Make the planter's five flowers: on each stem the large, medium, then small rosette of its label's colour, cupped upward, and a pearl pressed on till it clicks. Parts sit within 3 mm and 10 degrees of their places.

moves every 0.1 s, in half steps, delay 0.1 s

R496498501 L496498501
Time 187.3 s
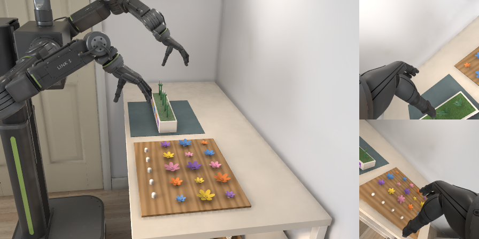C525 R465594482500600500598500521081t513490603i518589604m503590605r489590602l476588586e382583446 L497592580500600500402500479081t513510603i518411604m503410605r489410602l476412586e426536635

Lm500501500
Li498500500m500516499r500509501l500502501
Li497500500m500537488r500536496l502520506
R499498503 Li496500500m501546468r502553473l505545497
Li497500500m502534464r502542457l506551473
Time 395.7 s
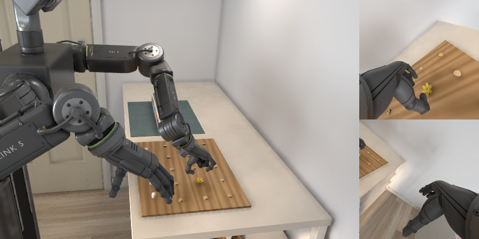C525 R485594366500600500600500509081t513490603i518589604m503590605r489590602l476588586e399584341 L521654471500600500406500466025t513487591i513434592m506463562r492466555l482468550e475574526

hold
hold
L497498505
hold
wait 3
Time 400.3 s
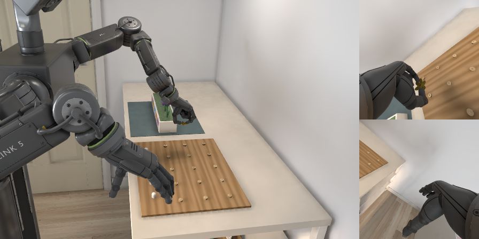C525 R485594366500600500600500509081t513490603i518589604m503590605r489590602l476588586e399584341 L507634527500600500404500472010t514477591i515446592m505463556r492465550l482466545e446560580

L461456636500504500500e361538575
L461456634500506500500
L461456634
L461458636502506499500
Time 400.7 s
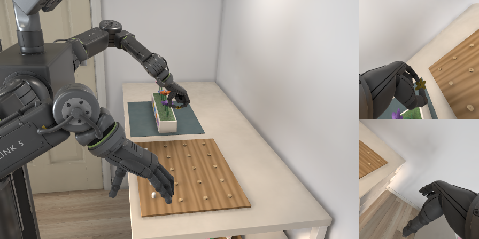C525 R485594366500600500600500509081t513490603i518589604m503590605r489590602l476588586e399584341 L501627548500600500403500475010t514477591i515446592m505463556r492465550l482466545e424566593

L461460636
L459464636501506502500
L459468636
L460474638500506500500
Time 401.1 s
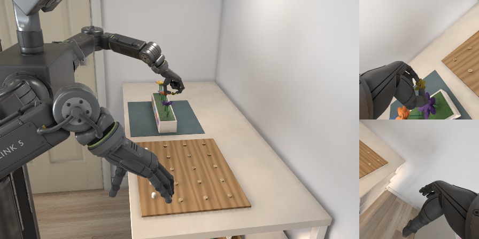C525 R485594366500600500600500509081t513490603i518589604m503590605r489590602l476588586e399584341 L495621570500600500403500478010t514477591i515446592m505463556r492465550l482466545e404573598

L461478640
L461482640502506499500
L459486641
L459490636e468524494
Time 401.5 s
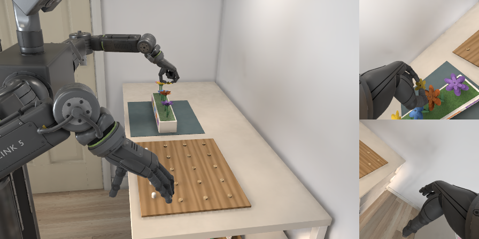C525 R485594366500600500600500509081t513490603i518589604m503590605r489590602l476588586e399584341 L490617592500600499402500480010t514477591i515446592m505463556r492465550l482466545e392579598

L461494629502502499500
L464496620
L471504601
L476506580
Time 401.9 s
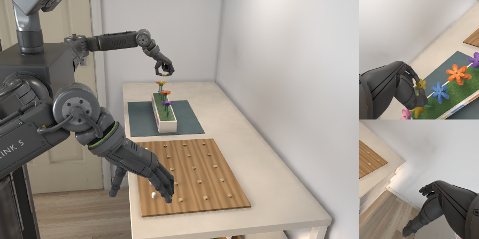C525 R485594366500600500600500509081t513490603i518589604m503590605r489590602l476588586e399584341 L484616614500600499402500482010t514477591i515446592m505463556r492465550l482466545e388582598

L483508554
L488508534
hold
hold
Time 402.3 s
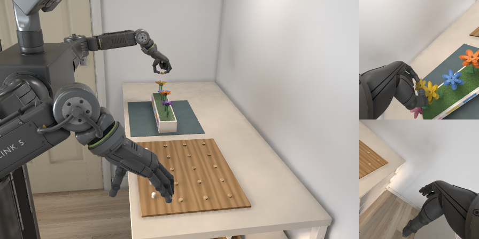C525 R485594366500600500600500509081t513490603i518589604m503590605r489590602l476588586e399584341 L481617625500600500402500482010t514477591i515446592m505463556r492465550l482466545e388582598

hold
hold
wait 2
L499498496
hold
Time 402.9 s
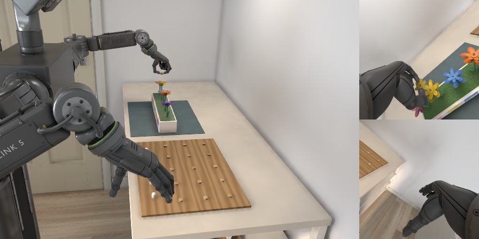C525 R485594366500600500600500509081t513490603i518589604m503590605r489590602l476588586e399584341 L481618626500600500402500482010t514477591i515446592m505463556r492465550l482466545e388582598

hold
hold
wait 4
L497510499
L497522499
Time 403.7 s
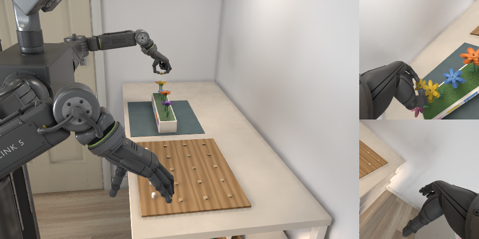C525 R485594366500600500600500509081t513490603i518589604m503590605r489590602l476588586e399584341 L481618625500600500402500482010t514477591i515446592m505463556r492465550l482466545e388582598

L497532499
L500534500
L500530500
L498526501
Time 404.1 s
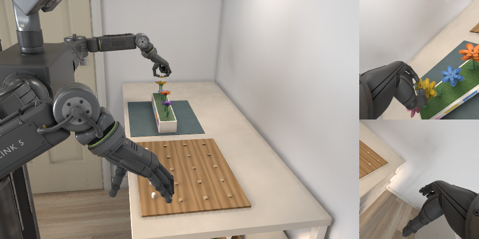C525 R485594366500600500600500509081t513490603i518589604m503590605r489590602l476588586e399584341 L481622625500600500402500482010t514477591i515446592m505463556r492465550l482466545e388582598

L497518499
L497510499
L497506499
L498506501
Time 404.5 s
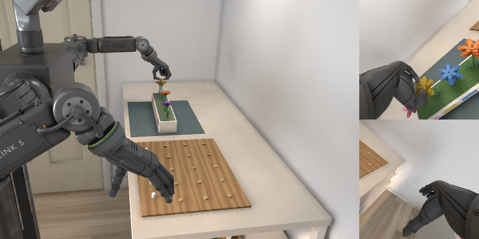C525 R485594366500600500600500509081t513490603i518589604m503590605r489590602l476588586e399584341 L481626625500600500402500482010t514477591i515446592m505463556r492465550l482466545e388582598

L498506501
L497506499
L497504499
hold
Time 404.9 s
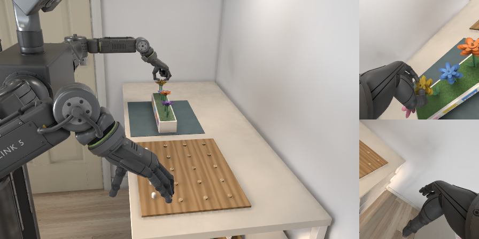C525 R485594366500600500600500509081t513490603i518589604m503590605r489590602l476588586e399584341 L481627625500600500402500482010t514477591i515446592m505463556r492465550l482466545e388582598

hold
hold
L499504498
L499508498
hold
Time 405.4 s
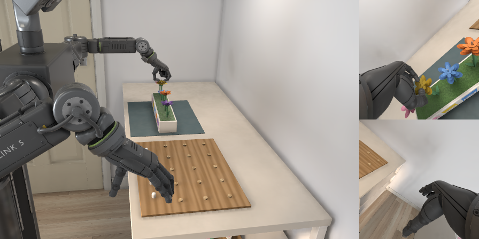C525 R485594366500600500600500509081t513490603i518589604m503590605r489590602l476588586e399584341 L481627625500600500402500482010t514477591i515446592m505463556r492465550l482466545e388582598

L498504501
hold
hold
L497498499
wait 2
Lt500501499i500500499m500500502r500500502l500500501
Lt499505500i499494499m500500505r500502503l500501504
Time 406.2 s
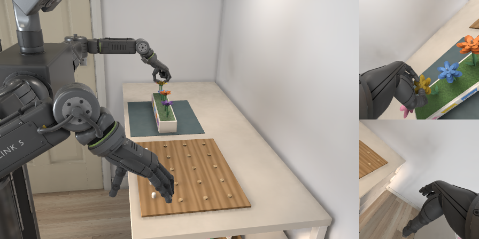C525 R485594366500600500600500509081t513490603i518589604m503590605r489590602l476588586e399584341 L481628625500600500402500482010t514477591i515446592m505463556r492465550l482466545e388582598

Lt499506501i499493500m500500505r500502503
Lt499505500i499493500m500500504r500501503l500501503
Lt500502500i500497500l500501502
Li500499500l500500501
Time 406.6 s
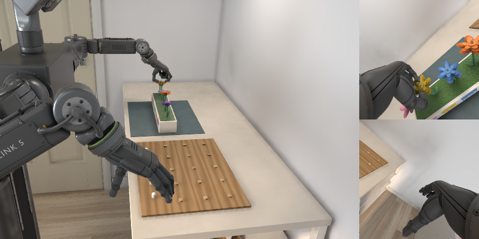C525 R485594366500600500600500509081t513490603i518589604m503590605r489590602l476588586e399584341 L481628625500600500402500482019t513483591i514439591m505464562r492467554l482467549e388582598

Lr500499501
L497496499
hold
L497490499
L500482500
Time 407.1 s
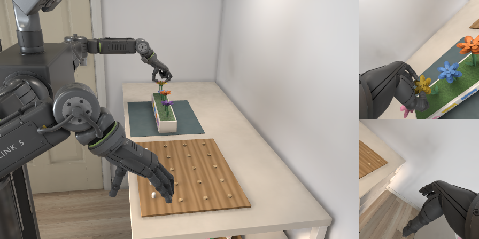C525 R485594366500600500600500509081t513490603i518589604m503590605r489590602l476588586e399584341 L481628625500600500402500482020t514483591i514438591m505464563r492466555l482467550e388582598

L500468500
L500456500
L497450499
L497454499
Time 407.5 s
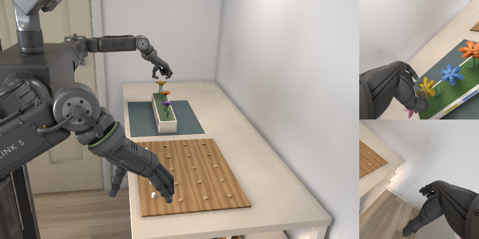C525 R485594366500600500600500509081t513490603i518589604m503590605r489590602l476588586e399584341 L481623625500600500402500482020t514483591i514438591m505464563r492466555l482467550e388582598

L497464499
hold
hold
hold
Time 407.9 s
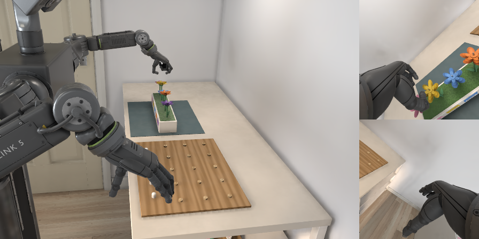C525 R485594366500600500600500509081t513490603i518589604m503590605r489590602l476588586e399584341 L481618625500600500402500482020t514483591i514438591m505464563r492466555l482467550e388581598

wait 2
Lt500501503i500497505m500500503
Lt501508510i501489512m499496519
Lt500519513i503480512m499479535
Lt500522509i505479507m500459536
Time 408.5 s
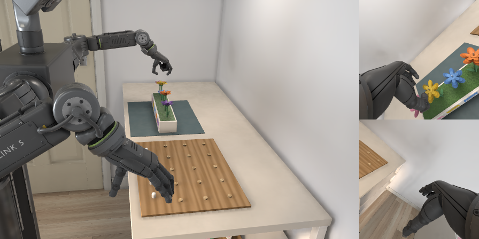C525 R485594366500600500600500509081t513490603i518589604m503590605r489590602l476588586e399584341 L481618625500600500402500482030t514488598i514429601m504463576r492466555l482467550e388581598

Lt499517503i505489502m501457522
Li503494499m501469506
Lt499504499m501483500
hold
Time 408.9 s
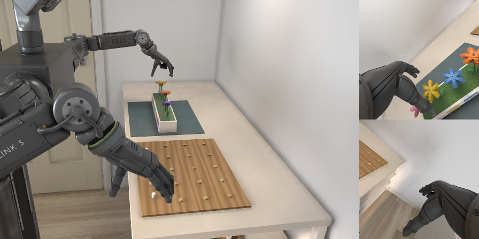C525 R485594366500600500600500509081t513490603i518589604m503590605r489590602l476588586e399584341 L481618625500600500402500482081t513509604i519412605m505416605r492466555l482467550e388581598

hold
Lm500499500
hold
L497498497t500490501i501510501m500506500
L498496494t500485501i501516501m500512500
L497496484500502500500t500486501i500515501m500512500
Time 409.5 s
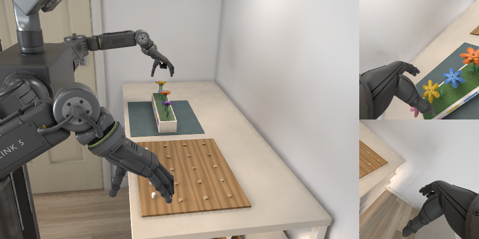C525 R485594366500600500600500509081t513490603i518589604m503590605r489590602l476588586e399584341 L481618625500600500402500482076t513505604i520417605m505414605r492466555l482467550e388581598

L497496467500504500500t500488500i500513500m500512500e490512497
L493496443500510500500t500487500i500513500m500512500e486520496
L493498416500518500500t500487500i500512500m500512500
L488500390500526500500t500489500i500505500m500512500
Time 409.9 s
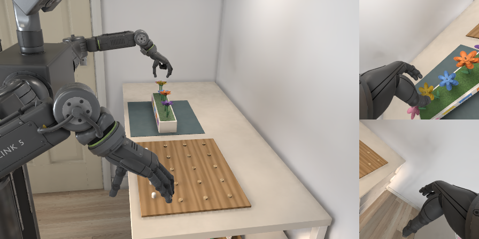C525 R485594366500600500600500509081t513490603i518589604m503590605r489590602l476588586e399583341 L480617620500600500401500485042t513488605i520436605m505430605r492466555l482467550e387583597

L488502371500534500500t500497500i500505500m500511500
L486502359498538501500t500497500m500505500
L486504353498542501500t500499500i500501500m500501500
L485508351498544501500t500493498i499503499m500502499r500500499l501500499e490508497
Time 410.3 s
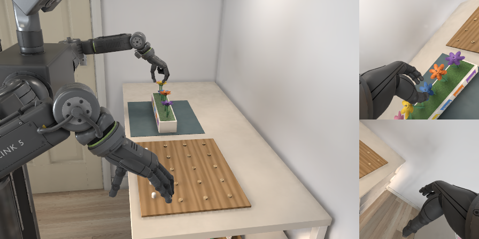C525 R485594366500600500600500509081t513490603i518589604m503590605r489590602l476588586e399584341 L479618600500600501400500503026t513481605i520442605m505441605r492466555l482467550e383585596

L487516350498546501500t500499500i500501500m500501500r499500500l501500500e500502500
L486524353498546501500t500495499i500503500m500503499r500500499l500500499e509500501
L487536356498546501500t500501500i500500501m500500501r500500501l500500501e518492504
L486548359498546501500t500501500e525488506
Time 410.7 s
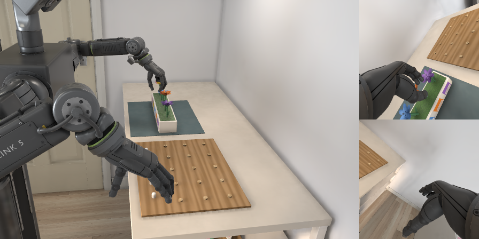C525 R485594366500600500600500509081t513490603i518589604m503590605r489590602l476588586e399583341 L477620576500600501404500527020t513476604i520444605m505443605r492466555l482467549e382586596

L487558363498546501500i500499500
L488564365498546501500
L486568365498546501500
L487570367498544501500
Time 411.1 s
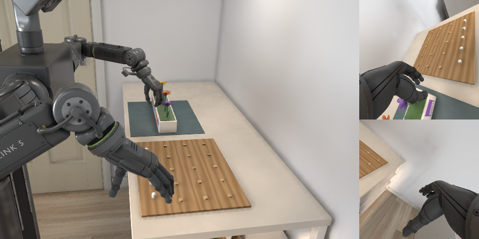C525 R485594366500600500600500509081t513490603i518589604m503590605r489590602l476588586e399584341 L475629554500600501413499550023t513478604i520443605m505442606r492466556l482467550e387583597

L487570367498540501500
Re501500502 L487570374498536501500e611476498
L487570380498530501500
L489566394497522499500
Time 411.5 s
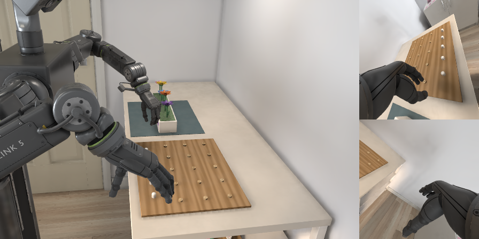C525 R485594366500600500600500509081t513490603i518589604m503590605r489590602l476588586e399584341 L473640534500600502426499567023t513478604i520443605m505442606r492466556l482467550e402577598

L491558412497514499500
L493546437
L493532460
L495520479
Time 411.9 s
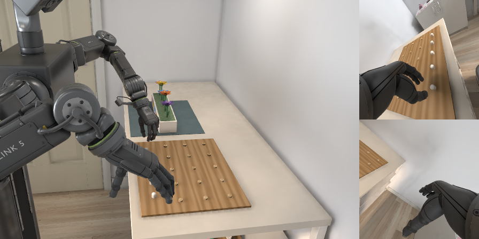C525 R485594366500600500600500509081t513490603i518589604m503590605r489590602l476588586e399584341 L472650521500600501431499573023t513478604i520443605m505442606r492466556l482467550e418578596

hold
hold
hold
hold
hold
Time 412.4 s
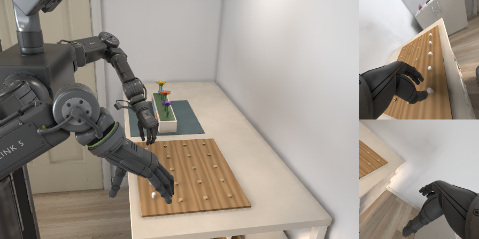C525 R485594366500600500600500509081t513490603i518589604m503590605r489590602l476588586e399584341 L472651519500600500432500573023t513478604i520443605m505442606r492466556l482467550e421579595

hold
hold
L499500503
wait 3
L496512501
L496526501
L496540501
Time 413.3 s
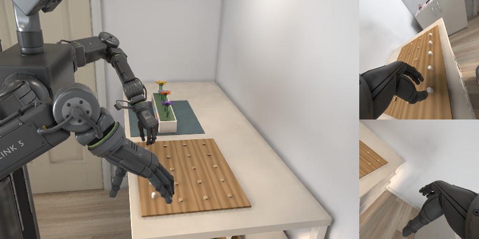C525 R485594366500600500600500509081t513490603i518589604m503590605r489590602l476588586e399584341 L472652519500600500431500573023t513478604i520443605m505442606r492466556l482467550e421579595

L496544501
L496538501
L496528501
L498516501
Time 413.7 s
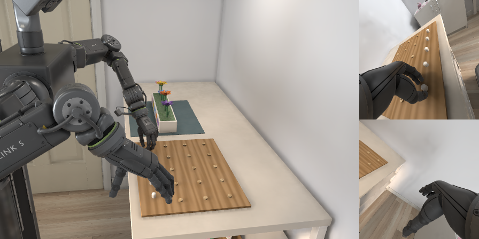C525 R485594366500600500600500509081t513490603i518589604m503590605r489590602l476588586e399584341 L472659519500600500432500573023t513478604i520443605m505442606r492466556l482467550e422582594

hold
hold
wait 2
L498500501t500496500i500505500m500506499
hold
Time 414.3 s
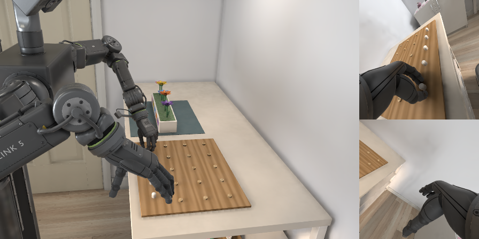C525 R485594366500600500600500509081t513490603i518589604m503590605r489590602l476588586e399584341 L472661519500600500432500573023t513478604i520443605m505442606r492466556l482467550e423583594

Li500505500m500506500
Lt500497500i500505500m500505500
Lt500497500i500505500m500505500
Lm500503500
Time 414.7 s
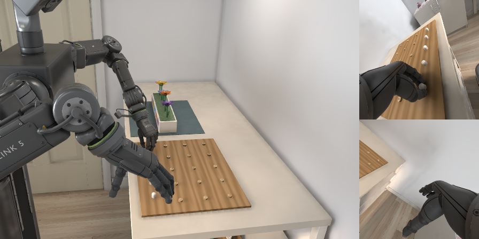C525 R485594366500600500600500509081t513490603i518589604m503590605r489590602l476588586e399584341 L472661519500600501432500573012t513474604i520449606m505450605r492466556l482467550e423583594

Lt500499500i500501500m500501500
Lt500498499i500501499m500501499r500500498l500500499
Lt500496499i500502499m500502499l500500498
Lr500500498
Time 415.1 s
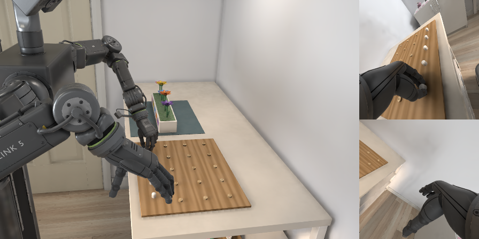C525 R485594366500600500600500509081t513490603i518589604m503590605r489590602l476588586e399584341 L472661519500600500432500573010t513474604i520451606m506452606r492466555l482467550e423583594

L501496502r500499498
L499492503
L500480506
L502464512500498500500
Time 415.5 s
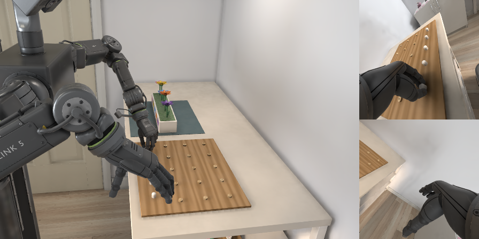C525 R485594366500600500600500509081t513490603i518589604m503590605r489590602l476588586e399584341 L472660519500600500431500573009t513473604i520452605m506452605r492466553l482467548e423583594

L506446525500492500500
L512434540500486500500
L514428554498476501500
L517430564500468500500
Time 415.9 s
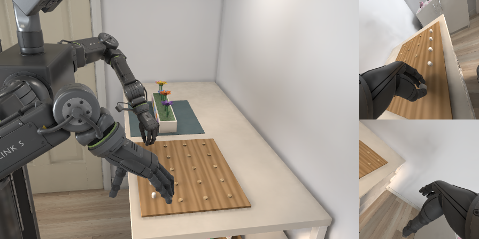C525 R485594366500600500600500509081t513490603i518589604m503590605r489590602l476588586e399584341 L473653522500600501429500571009t513473604i520452605m506452605r492465553l482467548e418580596

L519434568500460500500
L519440569500456500500
L522444571500452500500
L522448571500450500500
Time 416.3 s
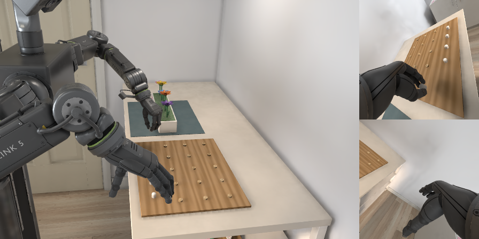C525 R485594366500600500600500509081t513490603i518589604m503590605r489590602l476588586e399584341 L476643533500600500417500555009t513473604i520452605m506452605r492465553l482467548e408578598

L522448571502450499500
L519448569502450499500
L519448569502450499500
L519448569500450500500
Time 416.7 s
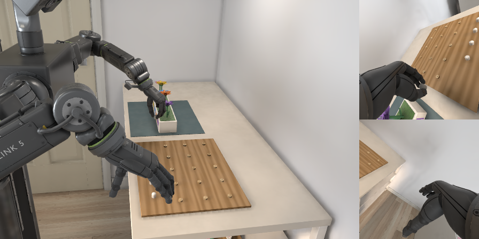C525 R485594366500600500600500509081t513490603i518589604m503590605r489590602l476588586e399584341 L480634544499600500405499531009t513473604i520452605m506452605r492465553l482467548e401577598

L520450571500452500500
L521450575500452500500
L522454579502456499500
L523456581502460499500
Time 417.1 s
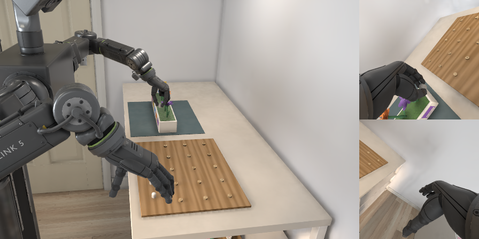C525 R485594366500600500600500509081t513490603i518589604m503590605r489590602l476588586e399584341 L484626555499600500400499504009t513473604i520452605m506452605r492465553l482467548e398577599

L522464579502468499500
L520474571500476500500
L515486556
L511494539
